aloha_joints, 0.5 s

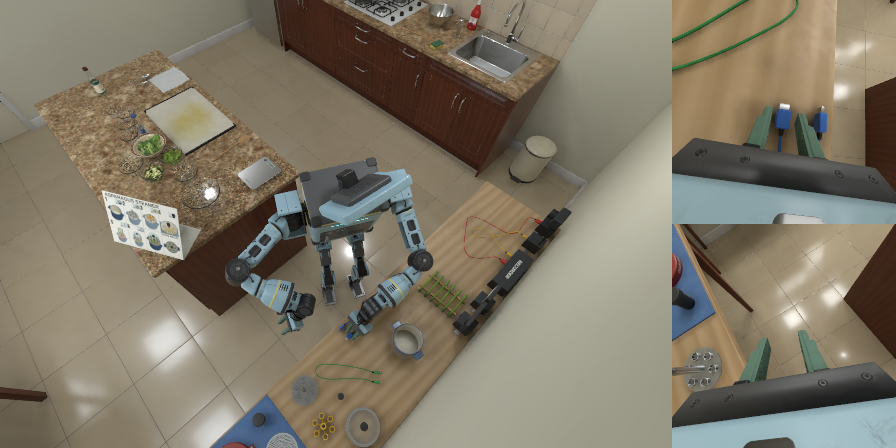R joints 118 54 -116 115 -116 103 145, 443 -398 151, 8 -63 -77, -99 -12 -1, 40. L joints 84 10 -89 78 -116 47 3, 526 -104 26, 23 -53 -81, -92 -40 -1, 33. Torso joints 469. Base. Camera 872 -238 1643, -51 12 -85, 26 97 -2
[1.460, 0.173, -1.548, 1.354, -2.016, 0.813, 0.059, 0.30, 2.062, 0.944, -2.025, 2.016, -2.019, 1.801, 2.526, 0.36, 0.469, 0.000, 0.000, 0.000]

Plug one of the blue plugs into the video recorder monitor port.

[1.442, 0.163, -1.554, 1.329, -2.024, 0.795, 0.047, 0.30, 2.061, 0.944, -2.026, 2.015, -2.019, 1.801, 2.526, 0.36, 0.469, 0.000, 0.000, 0.000]
